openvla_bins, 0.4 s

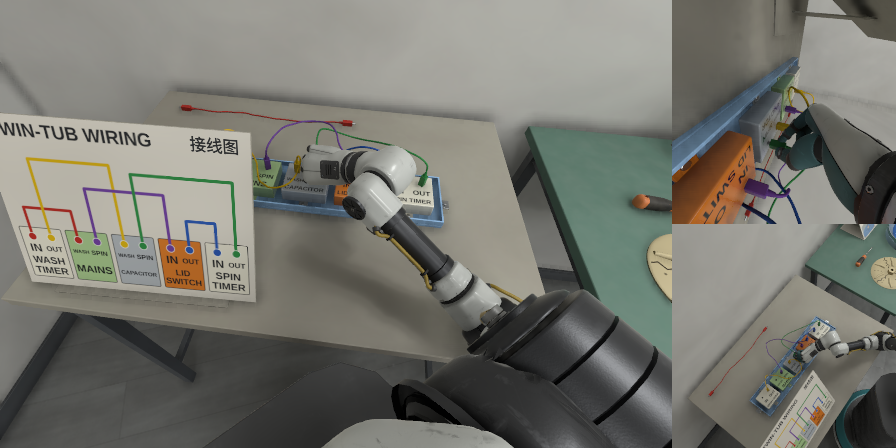R -38 -125 709, -12 -32 94, -99 7 -10, 0, tips 13 38 124, 16 59 126, 7 45 63, -10 43 56, -21 41 51. Base. Camera 557, 3 -60 -80

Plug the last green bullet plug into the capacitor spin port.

130 130 132 130 103 94 1 128 128 128 128 128 128 128 128 128 128 128 128 128 128 128 128 128 128
